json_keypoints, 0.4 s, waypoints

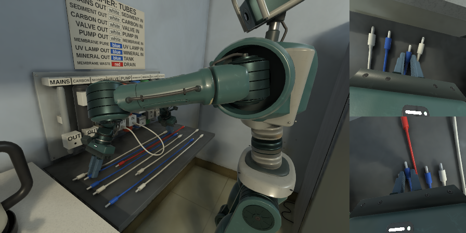R 514 -200 15, -1 -43 -90, -100 3 -1, 16. L 524 332 15, 1 42 -91, 100 -3 0, 17. Base. Camera -8 631 427, 49 -82 -30, -85 -52 4
{"right": {"points": [514.6, -149.4, 123.7, 531.7, -201.1, 15.3, 495.5, -199.9, 15.1]}, "left": {"points": [522.3, 281.8, 124.1, 542.4, 331.3, 15.1, 505.7, 332.5, 15.1]}, "base": [0.0, 0.0, 0.000]}

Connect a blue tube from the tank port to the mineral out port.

{"right": {"points": [514.7, -149.5, 121.8, 523.8, -200.8, 13.2, 503.5, -200.2, 13.1]}, "left": {"points": [522.3, 281.9, 122.2, 534.1, 331.5, 13.1, 514.1, 332.2, 13.1]}}
